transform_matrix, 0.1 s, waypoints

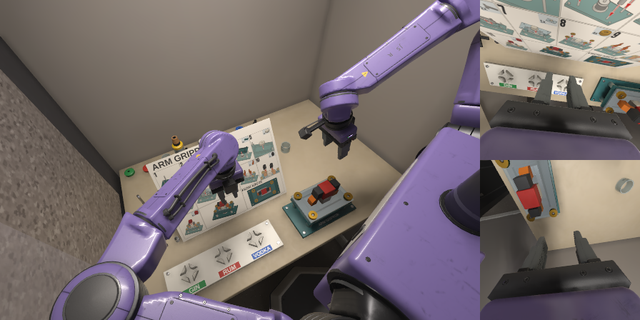R 306 -197 244, -8 -27 -96, 96 -29 0, 53. L 451 119 173, 0 0 -100, -29 -96 0, 30. Base. Camera 147 298 747, 51 -40 -77, -68 -73 -7
right matrix: 0.281 0.956 -0.081 0.306 0.918 -0.292 -0.268 -0.197 -0.280 0.001 -0.960 0.244; gripper: 0.053
left matrix: 0.956 -0.295 0.002 0.451 -0.295 -0.956 0.003 0.119 0.001 -0.004 -1.000 0.173; gripper: 0.030
base: 0.000 0.000 0.000

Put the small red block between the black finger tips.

right matrix: 0.283 0.957 -0.070 0.312 0.921 -0.291 -0.257 -0.204 -0.266 0.008 -0.964 0.247
left matrix: 0.955 -0.295 -0.004 0.450 -0.295 -0.955 0.006 0.119 -0.006 -0.005 -1.000 0.173
